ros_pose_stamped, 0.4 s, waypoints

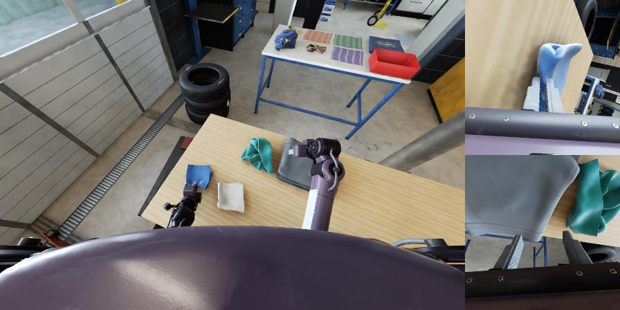R 512 -299 961, 50 0 -87, -1 100 0, 60. L 405 182 828, 82 0 -58, 58 -1 82, 8. Base. Head 0 58. Camera 123 1 1562, 53 0 -85, 0 -100 0
right_pose: {position: {x: 0.5120, y: -0.2986, z: 0.9614}, orientation: {x: -0.003, y: 0.966, z: 0.000, w: 0.260}}
right_gripper: {position: 0.0600}
left_pose: {position: {x: 0.4046, y: 0.1816, z: 0.8278}, orientation: {x: 0.630, y: 0.627, z: 0.325, w: 0.324}}
left_gripper: {position: 0.0077}
base: {forward: 0.0000, left: 0.0000, turn_left: 0.000}
head: {pan: 0.001, tilt: 1.011}

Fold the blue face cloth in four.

right_pose: {position: {x: 0.5117, y: -0.2985, z: 0.9615}, orientation: {x: -0.003, y: 0.966, z: 0.000, w: 0.260}}
left_pose: {position: {x: 0.4105, y: 0.1814, z: 0.8355}, orientation: {x: 0.628, y: 0.626, z: 0.328, w: 0.326}}
left_gripper: {position: 0.0317}
base: {forward: -0.0001, left: 0.0000, turn_left: 0.000}
